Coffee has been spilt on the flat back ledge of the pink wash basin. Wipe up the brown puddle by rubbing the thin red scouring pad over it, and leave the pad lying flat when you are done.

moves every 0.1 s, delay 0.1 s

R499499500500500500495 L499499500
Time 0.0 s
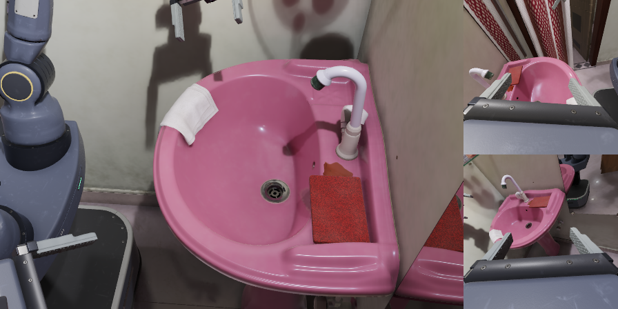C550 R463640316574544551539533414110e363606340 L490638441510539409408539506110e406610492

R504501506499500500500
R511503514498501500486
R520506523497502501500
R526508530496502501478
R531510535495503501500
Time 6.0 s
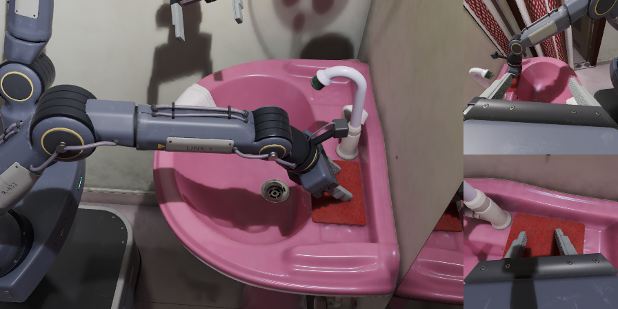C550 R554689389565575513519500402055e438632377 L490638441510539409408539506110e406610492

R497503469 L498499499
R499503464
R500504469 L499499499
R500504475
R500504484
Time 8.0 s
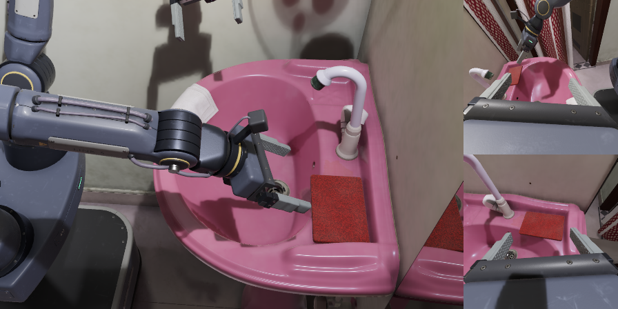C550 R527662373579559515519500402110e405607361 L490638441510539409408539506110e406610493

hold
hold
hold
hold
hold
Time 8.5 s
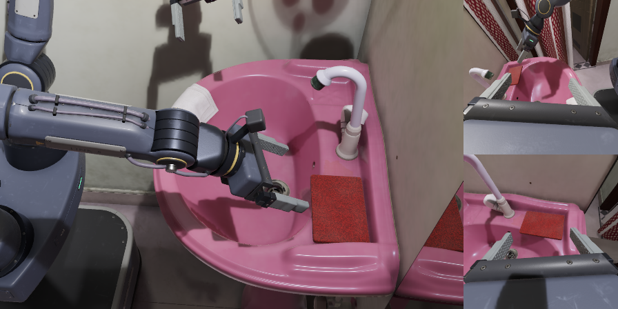C550 R527662373579559515519500402110e405607361 L490638441510539409408539506110e406610492

hold
hold
hold
hold
hold
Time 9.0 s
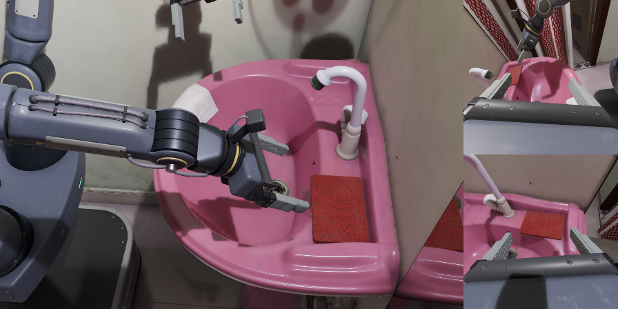C550 R527662373579559515519500402110e405607361 L490638441510539409408539506110e406610492

hold
hold
hold
hold
hold
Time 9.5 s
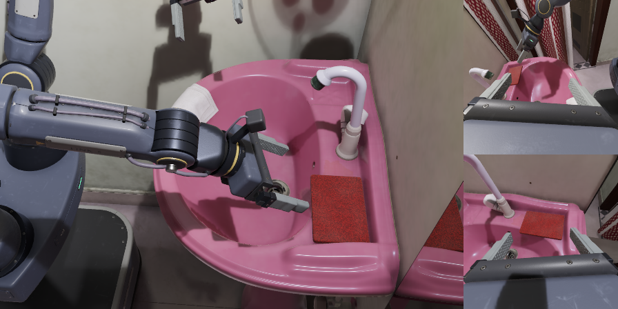C550 R527662373579559515519500402110e405607361 L490638441510539409408539506110e406610492

done
